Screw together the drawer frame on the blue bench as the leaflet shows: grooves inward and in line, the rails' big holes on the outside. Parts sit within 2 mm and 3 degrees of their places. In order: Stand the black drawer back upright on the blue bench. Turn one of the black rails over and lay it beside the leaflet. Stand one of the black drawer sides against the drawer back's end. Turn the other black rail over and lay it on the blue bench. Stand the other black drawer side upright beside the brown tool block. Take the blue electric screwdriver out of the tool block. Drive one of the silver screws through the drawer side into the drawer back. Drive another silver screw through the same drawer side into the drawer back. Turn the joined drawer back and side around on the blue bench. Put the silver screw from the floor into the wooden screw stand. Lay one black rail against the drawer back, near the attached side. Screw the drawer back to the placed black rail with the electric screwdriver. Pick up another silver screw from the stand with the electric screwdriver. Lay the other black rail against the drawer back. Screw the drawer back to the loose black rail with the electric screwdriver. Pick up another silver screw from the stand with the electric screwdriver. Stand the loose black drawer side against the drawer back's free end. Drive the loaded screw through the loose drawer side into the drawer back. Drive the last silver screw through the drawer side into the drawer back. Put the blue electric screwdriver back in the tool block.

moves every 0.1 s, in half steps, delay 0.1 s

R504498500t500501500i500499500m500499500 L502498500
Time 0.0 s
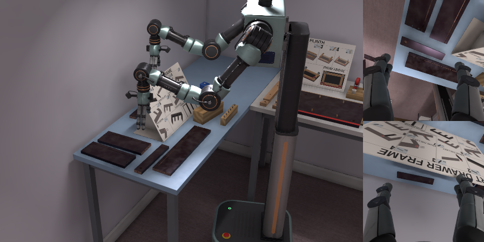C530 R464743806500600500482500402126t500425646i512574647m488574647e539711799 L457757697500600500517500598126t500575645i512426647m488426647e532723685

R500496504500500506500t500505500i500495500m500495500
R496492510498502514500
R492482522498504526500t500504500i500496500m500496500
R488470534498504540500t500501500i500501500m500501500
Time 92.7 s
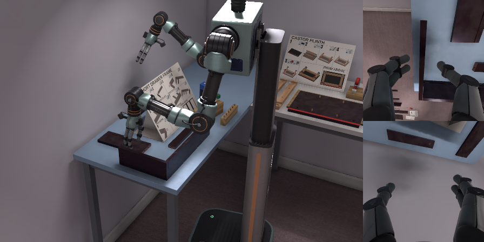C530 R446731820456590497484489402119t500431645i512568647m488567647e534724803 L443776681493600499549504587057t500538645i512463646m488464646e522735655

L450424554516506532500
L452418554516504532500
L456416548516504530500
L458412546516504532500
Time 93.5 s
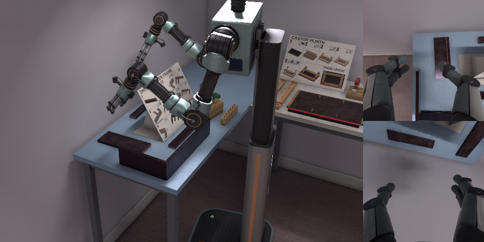C530 R446731820456590497484489402119t500431645i512568647m488567647e534724803 L424744701453586521552507585059t500539645i512462646m488463646e516735664

L482400534516502532500
L486400530516502532500
L488396528518502532500
L492398524516502530500
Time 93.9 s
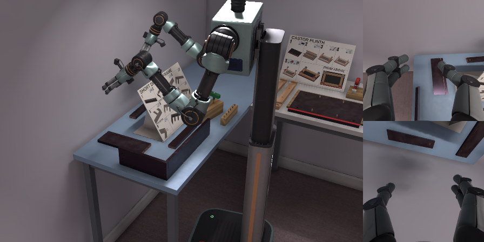C530 R446731820456590497484489402119t500431645i512568647m488567647e534724803 L419720709434568532552510585059t500539645i512462646m488463646e513734669

L498400520516502530500
L502418514514502524500
L502440510510502518500
L502466504504500510500
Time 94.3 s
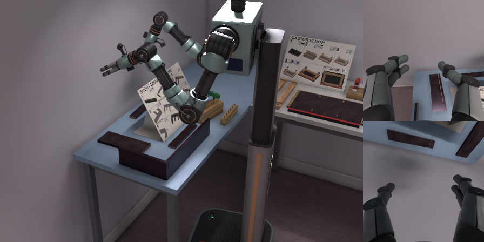C530 R446731820456590497484489402119t500431645i512568647m488567647e534724803 L418701713423551539551511585059t500539645i512462646m488463646e511733673

L502484502502500506500
hold
hold
hold
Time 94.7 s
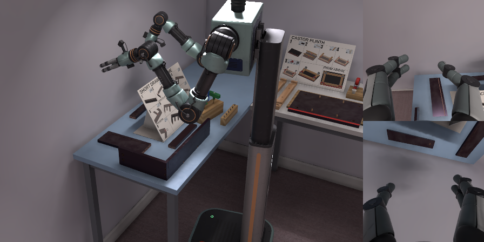C530 R446731820456590497484489402119t500431645i512568647m488567647e534724803 L417698714421547540551512585059t500539645i512462646m488463646e510733674

hold
hold
L502500498
hold
L504500498
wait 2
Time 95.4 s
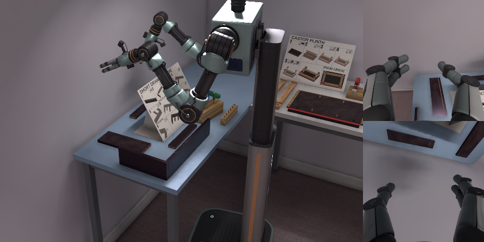C530 R446731820456590497484489402119t500431645i512568647m488567647e534724803 L417698714422547540551512585059t500539645i512462646m488463646e510733674

hold
B500500496
B500500489
B500500481
L502498500 B500500474
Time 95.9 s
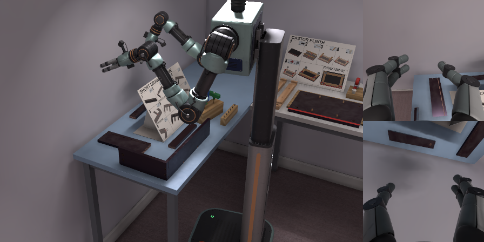C530 R447731821456590498483489402119t500431645i512568647m488567647e535724804 L418699714422547541551512585059t500539645i512462646m488463646e510733674

B500500466
B500500459
B500500451
B500500445
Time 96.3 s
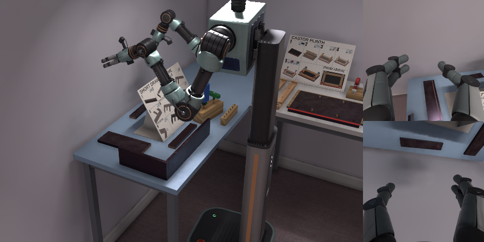C530 R457731833456590502473489404119t500431645i512568647m488567647e543724807 L418699730426547548559512580059t500539645i512462646m488463646e506733680

B500499439
B500499433
B500500429
B500500425
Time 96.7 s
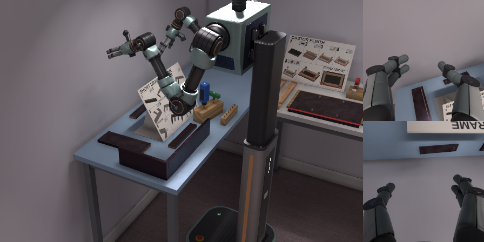C530 R479731851457590510457489410119t500431645i512568647m488567647e559724811 L422699756436547560572512568059t500539645i512462646m488463646e500733692

B500500421
B500499416
B500500414
B500500413
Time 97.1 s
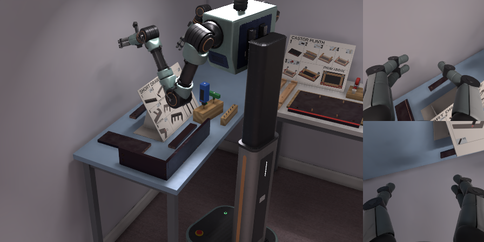C530 R510731869460590519438489422119t500431645i512568647m488567647e580724812 L434699789451547573586512550059t500539645i512462646m488463646e496733709

B500500412
B500499412
B500499414
B500500414
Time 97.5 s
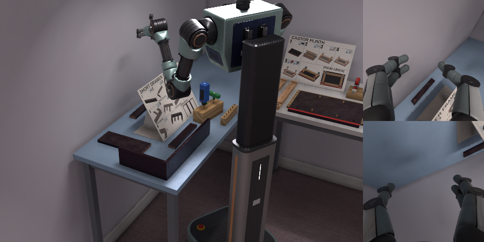C530 R550731880466590528421489440119t500431645i512568647m488567647e603724807 L456699822471547583596512527059t500539645i512462646m488463646e496733729

B500500417
B500500419
B500499424
B500500427
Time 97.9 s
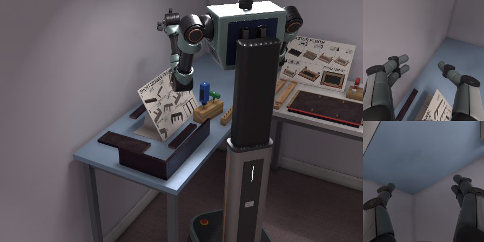C530 R590731880474590535409489461119t500431645i512568647m488567647e623724797 L484699847492547588599512503059t500539645i512462646m488463646e500733747

B500500431
B500500436
B500499442
B500500449
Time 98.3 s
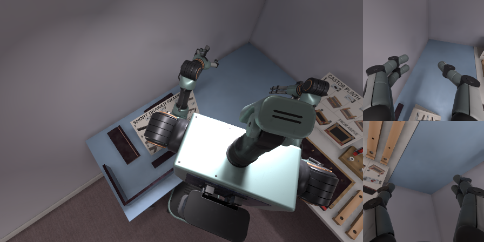C566 R643716383501590544404489524119t500431645i512568647m488567647e620709297 L539684420546547575581512443059t500539645i512462646m488463646e492718330

B500500456
B500500463
B500499470
B500500478
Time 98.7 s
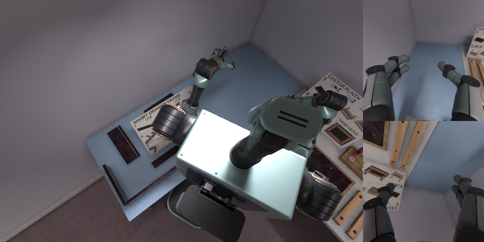C566 R657716369506590544407489535119t500431645i512568647m488567647e623709285 L558684418555547569574512434059t500539645i512462646m488463646e501718335

B500500486
B500500493
hold
hold
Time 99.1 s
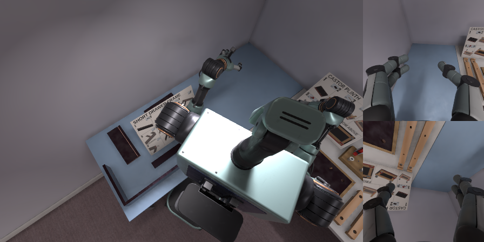C566 R663716361508590543409489541119t500431645i512568647m488567647e624709281 L567684416559547566570512429059t500539645i512462646m488463646e504718336

L490508507500500504500
L483522519500498509500
L466540536499496516500
L452552549499494521500
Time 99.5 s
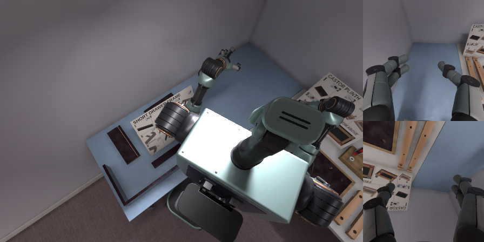C566 R662716361508590543409489541119t500431645i512568647m488567647e624709281 L565686418557549566570514430059t500539645i512462646m488463646e501718338

L439556558500494524500
L432558561499492527500
L425552562499492525500
L420548560499490525500
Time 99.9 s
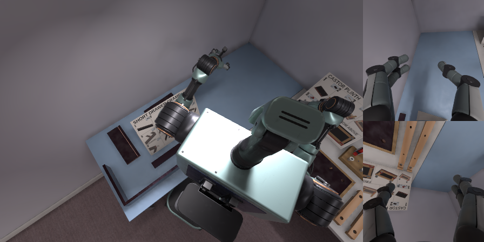C566 R662716362509590543409489541119t500431645i512568647m488567647e624709281 L554698430545558568570525433059t500539645i512462646m488463646e487715345

L416540557500490524500
L412536557500488524500
L409532552500490522500
L412532544496490520500
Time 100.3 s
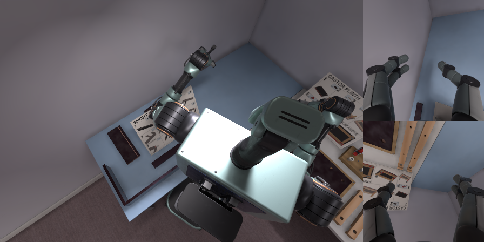C566 R662716362509590543409489541119t500431645i512568647m488567647e624709281 L536707443529565570569536437059t500539645i512462646m488463646e472709351

L422544528492494517500
L434558509487498515500
L440578491482502513500
L448588478477504513500
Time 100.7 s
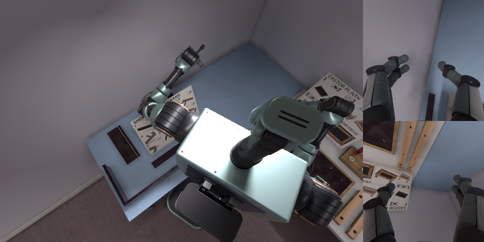C566 R662716362509590543409489541119t500431645i512568647m488567647e624709281 L519717449518572567566541438059t500539645i512462646m488463646e460703354

L448588469475504512500
L446588466474504510500
L443584463475504508500
L438584458475502508500
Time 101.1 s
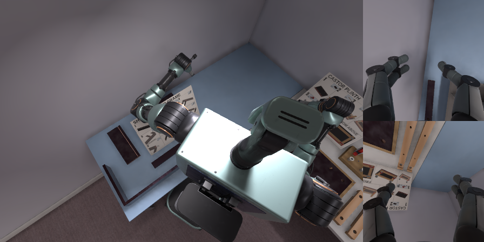C566 R662716362509590543409489541119t500431645i512568647m488567647e624709281 L508736444513584553561535429059t500539645i512462646m488463646e453701350

L436576457475502508500
L432574455475502508500
L429568454475500508500
L426566451475498508500
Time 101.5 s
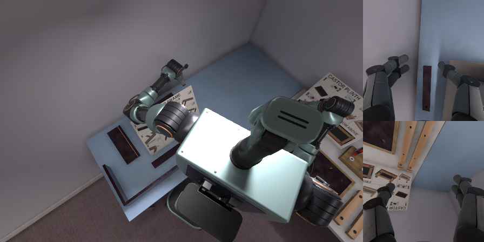C566 R662716362509590543409489541119t500431645i512568647m488567647e624709281 L495754435509593537558525423059t500539645i512462646m488463646e445698347

L424560447476498505500
L422558446476498505500
L418552444477498507500
L418546444478496506500
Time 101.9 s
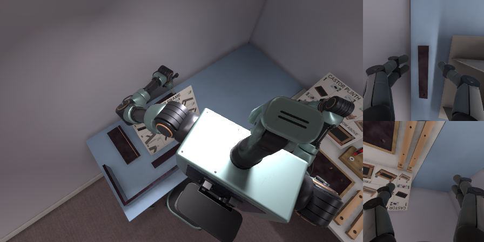C566 R662716362509590543409489541119t500431645i512568647m488567647e624709281 L479767425505598520559513420059t500539645i512462646m488462646e439693344

L417540446478494506500
L421534449480494505500
L441522459486496502500
L460512472490498502500
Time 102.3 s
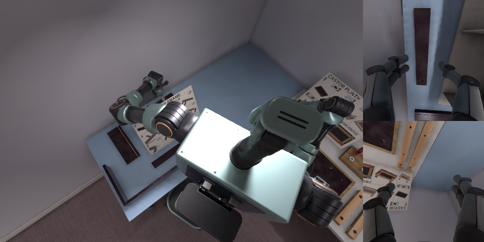C566 R662716362509590543409489541119t500431645i512568647m488567647e624709281 L462777414501600504561503421059t500539645i512462646m488463646e434688342

L482504484
hold
hold
hold
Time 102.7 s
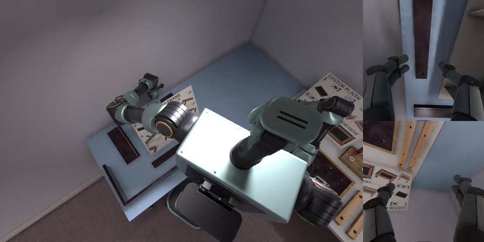C566 R662716362509590543409489541119t500431645i512568647m488567647e624709281 L456779410500600500562500421059t500539645i512462646m488462646e432687342

hold
hold
L501496497
L504496498
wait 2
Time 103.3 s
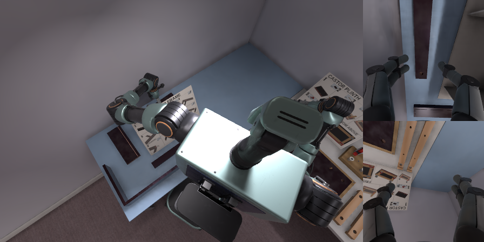C566 R662716362509590543409489541119t500431645i512568647m488567647e624709281 L456779410500600500562500421059t500539645i512462646m488462646e432687342

hold
L498508496500498500500
L494524496
L490542498500498500500
L488554499502498499500
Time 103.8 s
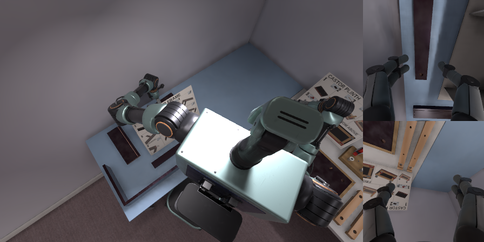C566 R662716362509590543409489541119t500431645i512568647m488567647e624709281 L456781410500600500563500422059t500539645i512462646m488462646e434689341

L492558497
L496550495501498502500
L499536498
L501522497
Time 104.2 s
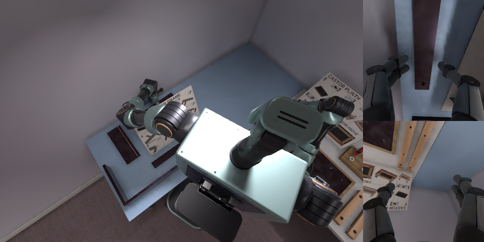C566 R662716362509590543409489541119t500431645i512568647m488567647e624709281 L454793410500600500564500423059t500539645i512462646m488462646e441697340

L501510497
hold
hold
hold
Lt500496500i500504500m500504500
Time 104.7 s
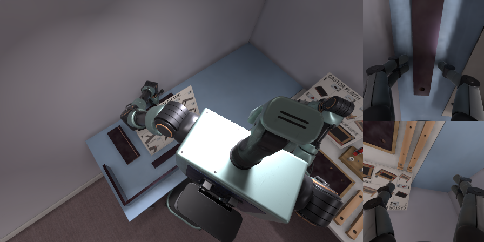C566 R662716362509590543409489541119t500431645i512568647m488567647e624709281 L454796410500600500564500423059t500539645i512462646m488463646e443700341

Li500505500m500505500
Lt500495500
Lt500496500i500505500m500505500
Lt500496500i500505500m500505500
Lt500496500m500505500
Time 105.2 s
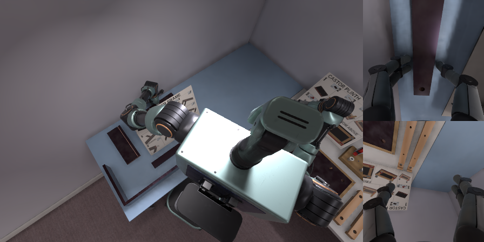C566 R662716362509590543409489541119t500431645i512568647m488567647e624709281 L454796410500600500564500423050t500534645i512467646m488467646e443700341

Lt500496500i500505500m500505500
Lt500496500i500505500m500505500
Lt500496500m500505500
Lt500501500i500505500m500501500
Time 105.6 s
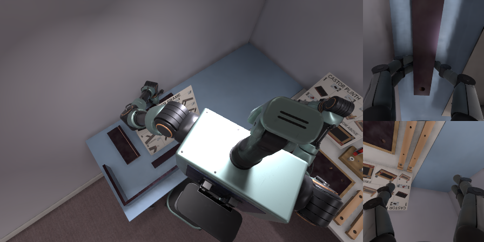C566 R662716362509590543409489541119t500431645i512568647m488567647e624709281 L454796410500600500564500423041t500530645i512472646m488472647e443700341

Lt500493499i500505499m500506499
Lt500476492i500517495m500518495
Lt500462482i500527489m500528489
Lt500460479i500530487m500531487
Lt500460479i500532487m500533486
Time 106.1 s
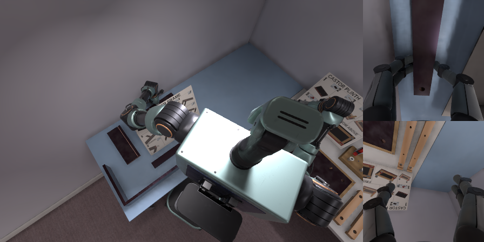C566 R662716362509590543409489541119t500431645i512568647m488567647e624709281 L454796410500600500564500423036t500527645i512474646m488474646e443700341

Lt500461480
Lt500462480i500533486
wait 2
R488502497505500506500t500509500i500492500m500492500 L499486498
R472506498511500515500t500512500i500489500m500489500 L501472497
R449508495520498528500t500511500i500489500m500489500 L507456501501500497500
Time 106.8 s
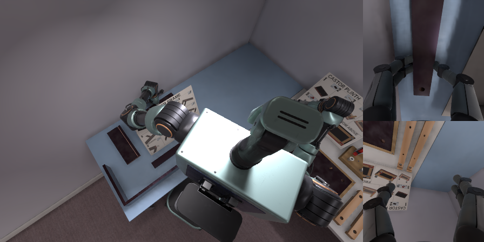C566 R661716362507589544410487541116t500433645i512566647m488566647e624709280 L454795410500600500564500423035t500526644i512474646m488474646e443699341

R429508494527498538500t500507500i500490500m500489500 L519446507504502494500
R412502486529498548500t500505500i500489500m500489500 L543448517508504489500
R403494482527498553500t500504500i500489500m500489500 L567454530510506484500
R402484476523498558500t500506500i500489500m500489500 L585462539513508481500
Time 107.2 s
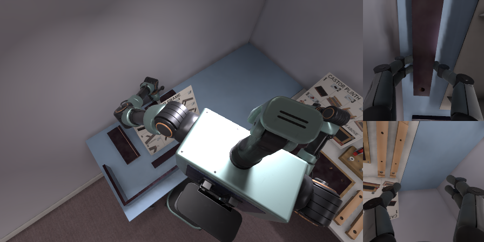C566 R647717362486580558416459536090t500445646i512552647m488551647e623714269 L458786412503600503563500422035t500526644i512474646m488474646e438694341

R404478470519498559500t500507500i500496500m500496500 L594464544517508479500
R405468463517496563500t500508500i500496500m500495500 L597462545518508478500
R408460455512496563500t500509500i500496500 L596456543518508476500
R414452450508496563500t500501500m500496499 L594452540516508477500
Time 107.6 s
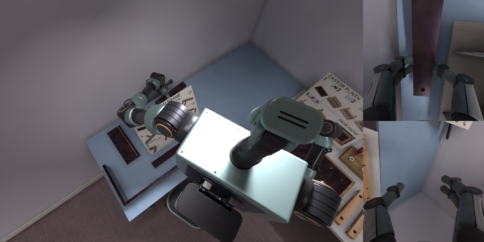C566 R626713356456559568440424527074t500452646i512544647m488543647e622717254 L477779422518598513558500419035t500526644i512474646m488474646e441696343

R420448447504494564500t500515499i500485498m500485498 L591450539517508479500
R426446447501494564500t500503500i500499500m500499500 L591446539518508478500
R436446449499494558500t500514498i500491498m500492499 L589440538518506478500
R452456459499494545500t500496500i500506500m500507501 L587436534518506478500
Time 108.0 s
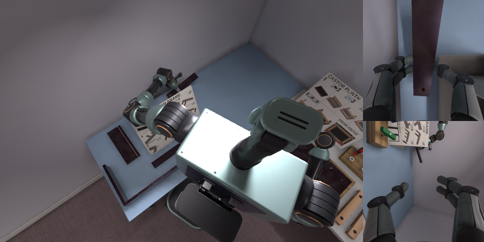C566 R608702346433531568479405523054t500463645i512534646m488533646e621717240 L497769431534591522553501415035t500526644i512474646m488474646e447699346

R468470471499494531500 L586432532519508480500
R486484484499496516500i500506501 L585430530519508480500
L583428530517508481500
R501498497 L579426527517508479500
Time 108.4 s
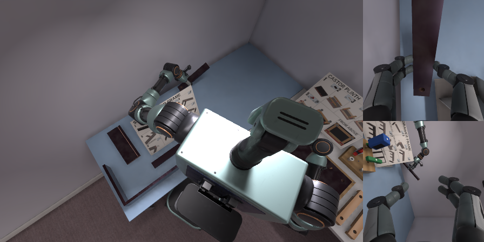C566 R601695340426516565501403524060t500461645i512538646m488538647e619717233 L513757438546583530550504413035t500526644i512474646m488474646e452702349

L577420523518508478500
L575418513517508479500
L573420501514510478500
L573422481509516478500
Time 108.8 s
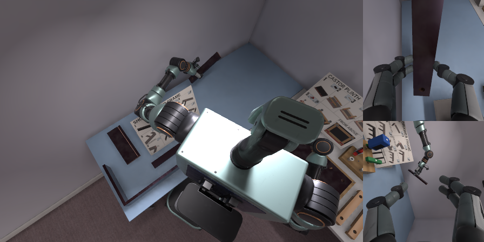C566 R601695340425515565501403524064t500459645i512540647m488540647e620717233 L532740444561570537545508411035t500526644i512474646m488474646e458703352

L573426463507522477500
L569430450503524479500
L566428442500526478500
L559428439501526479500
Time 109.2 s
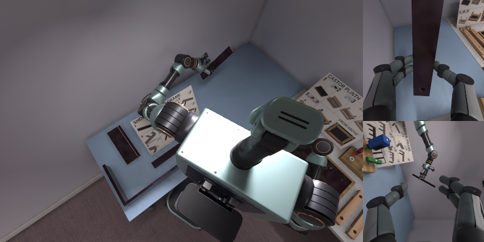C566 R601695340425515565501403524064t500459645i512540647m488540647e620717233 L548724438576557531534506406035t500526644i512474646m488474646e462704353

L560426434502528477500
L554424432502528477500
L547424431503528479500
L543422427505528478500
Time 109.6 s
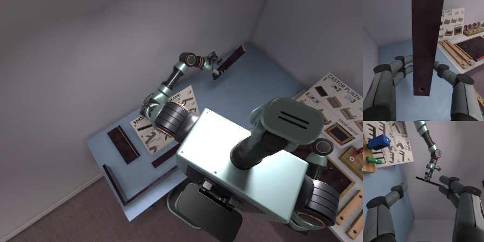C566 R601695340425515565501403524064t500459645i512540647m488540647e620717233 L560709425588545516516504401035t500526644i512474646m488474646e464705353

L539424424505528478500
L531426426506528480500
L527430430505526482500
L518446445504522485500
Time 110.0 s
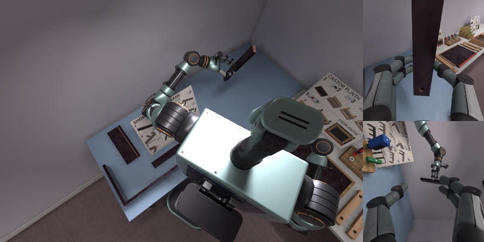C566 R601695340425515565501403524064t500459645i512540647m488540647e620717233 L569694410595531499497506400035t500526644i512474646m488474646e466706353

L510466464502514490500
L504482480502508495500
hold
L498498496
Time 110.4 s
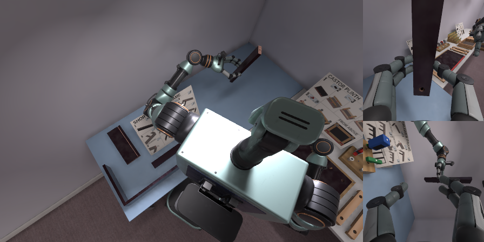C566 R601695340425515565501403524064t500459645i512540647m488540647e620717233 L571686401597524489487509401035t500526644i512474646m488474646e468706354

hold
hold
B500500504
B501499511
B503498521
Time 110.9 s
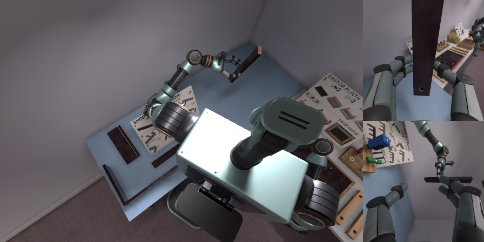C566 R601695340425515565501403524064t500459645i512540647m488540647e620717233 L571686401597523489487509401035t500526644i512474646m488474646e467706353

B504498529
B505498538
B506497546
B507496554
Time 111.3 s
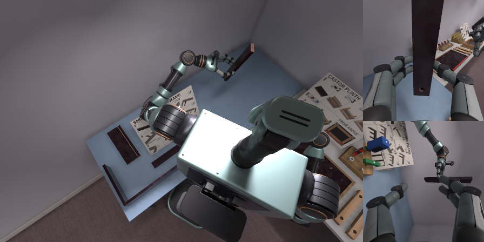C566 R596695346420515559499403524064t500459645i512540647m488540647e623717241 L562686405597524497495509401035t500526644i512474646m488474646e462707349

B508496560
B508496565
B509495570
B509495576
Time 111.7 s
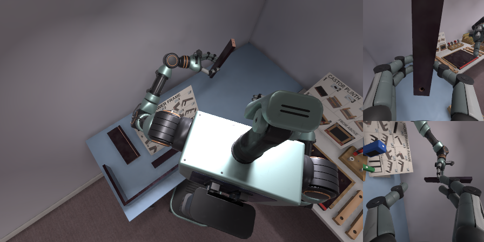C566 R584695358412515544495403524064t500459645i512540647m488540647e629717259 L541686409596524513511509401035t500526644i512474646m488474646e452706338

B510495580
B511495585
B511494584
B511494587
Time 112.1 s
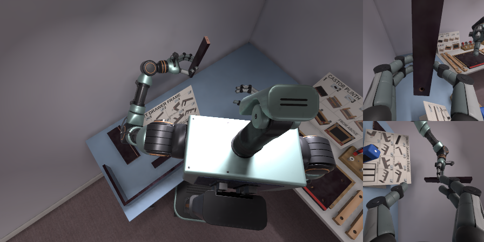C566 R566695369404515523490403522064t500459645i512540647m488540647e632717283 L512686410591524535534509406035t500526644i512474646m488474646e442706320

B511495586
B511495585
B511495583
B511494583
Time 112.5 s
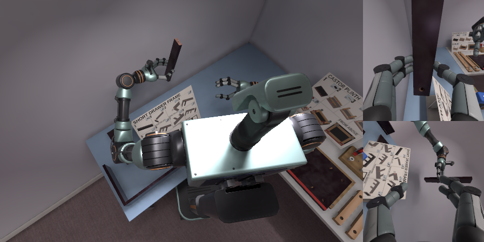C566 R544695377401515499485403519064t500459645i512540647m488540647e629717310 L481686403579524556556509417035t500526644i512474646m488474646e435706298

B510495579
B509495573
B508496568
B508496564
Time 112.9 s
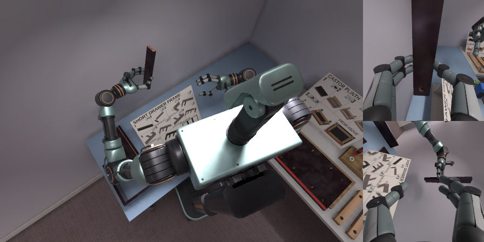C566 R524695379404515479481403515064t500459645i512540647m488540647e620717333 L457686392566524571571509430035t500526644i512474646m488474646e434706278

B507496555
B507496549
Lt500462481m500534485 B505497540
B504498532
